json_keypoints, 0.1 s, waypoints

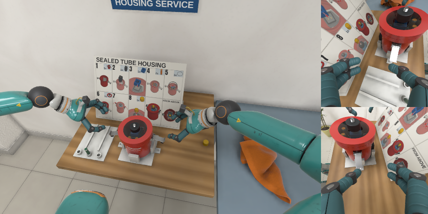R 493 -185 134, 24 66 -71, 97 -20 14, 60, tips 0 -39 145, 12 38 147, -12 38 146. L 511 103 126, 25 -65 -72, -97 -21 -15, 59, tips 0 39 137, 12 -38 139, -12 -38 139. Base. Camera 77 -198 702, 67 10 -74, 12 -99 -3
{"right": {"points": [464.0, -263.7, 219.9, 454.0, -176.7, 128.7, 531.2, -192.5, 139.9], "thumb": [0.0, -39.0, 145.1], "index": [11.5, 37.6, 146.6], "middle": [-11.5, 37.7, 146.3]}, "left": {"points": [481.0, 180.6, 213.1, 472.2, 94.9, 120.6, 549.0, 111.2, 132.2], "thumb": [0.0, 38.9, 137.4], "index": [11.5, -37.7, 138.8], "middle": [-11.5, -37.6, 138.9]}, "base": [0.0, 0.0, 0.000]}

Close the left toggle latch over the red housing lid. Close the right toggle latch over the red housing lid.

{"right": {"points": [462.7, -253.7, 169.9, 452.3, -166.6, 78.6, 530.6, -182.8, 90.0], "thumb": [0.0, -39.4, 145.0], "middle": [-11.5, 38.0, 146.4]}, "left": {"points": [476.8, 170.0, 163.0, 468.2, 84.1, 70.6, 545.4, 100.9, 82.2], "thumb": [0.0, 38.3, 136.8], "index": [11.5, -38.0, 138.8], "middle": [-11.5, -38.0, 138.9]}, "base": [0.0, 0.2, 0.000]}
